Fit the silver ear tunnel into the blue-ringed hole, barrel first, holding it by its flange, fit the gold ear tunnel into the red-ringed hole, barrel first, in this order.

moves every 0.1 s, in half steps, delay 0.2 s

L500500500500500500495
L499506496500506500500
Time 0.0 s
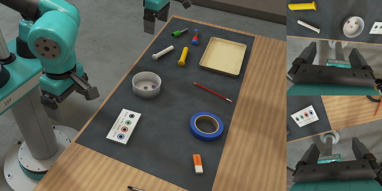C544 R458625368500600500451500413094 L515624467500600500451500413094

L497518489500514500488
L494530481500522500500
L491536476500528500490
L492542472500532500500
L493544470500534500490
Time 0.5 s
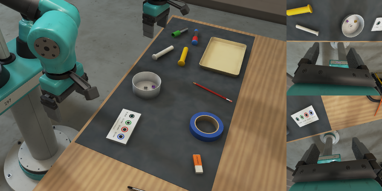C544 R458625368500600500451500413094 L514629464500600500440500420075

L491546470500536500500
L491544470500534500490
L491546470500534500500
L491544472500534500490
L491544470500536500500
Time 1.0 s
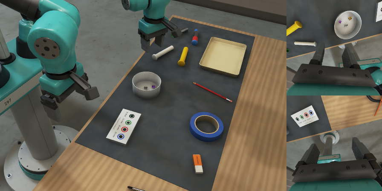C544 R458625368500600500451500413094 L512641456500600500418500443051

L491544470500536500490
L491544470500534500500
L491546470500534500492
L492544472498534499500
L493538477498530499496
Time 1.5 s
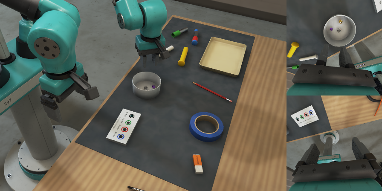C544 R458625368500600500451500413094 L509654448499600500403500474028

L494532479500524500500
L495524484500518500500
L497512491500510500500
L499504497500504500500
L500500500
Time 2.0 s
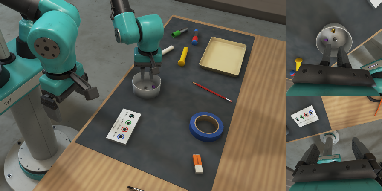C544 R458625368500600500451500413094 L508662442500600500400500498021

hold
hold
L500516500
L499540502
L499552502
L499550502
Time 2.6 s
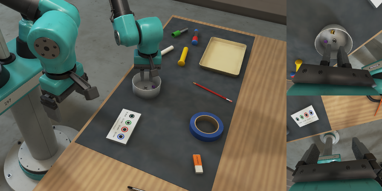C544 R458625368500600500451500413094 L508665442500600500400500498021

L498542499
L498534499
L500522500
hold
hold
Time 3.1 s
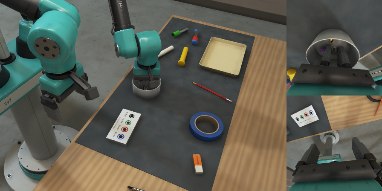C544 R458625368500600500451500413094 L507677442499600500400499498021

L500500500500500500495
hold
L500500500500500500495
hold
hold
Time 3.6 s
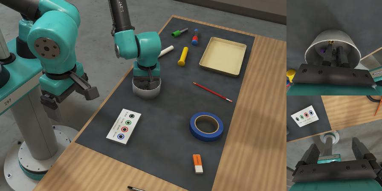C544 R458625368500600500451500413094 L507677442500600500400500498014

L500500500500500500495
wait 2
R488500479 L500474500
R475500456 L501448498
R465500440 L497434491
R463500435 L491436478
R468498443 L480458447500502500500
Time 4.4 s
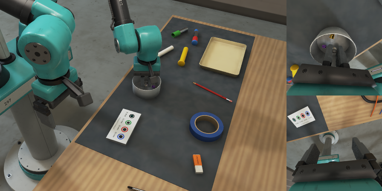C544 R454625362500600500451500413094 L507670442500600500400500498014

R478500459 L471486416500504500500
R488500479 L467502404
L467506404500502500500
L467512404500504500500
L465516404
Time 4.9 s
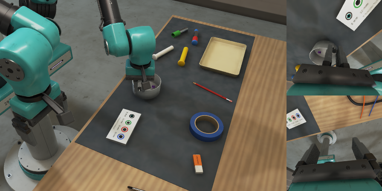C544 R448625351500600500451500413094 L501663423500600500400500500014

L465518404498504499500
L466518406
L467518409500502500500
L471516416500502500500
L476516433
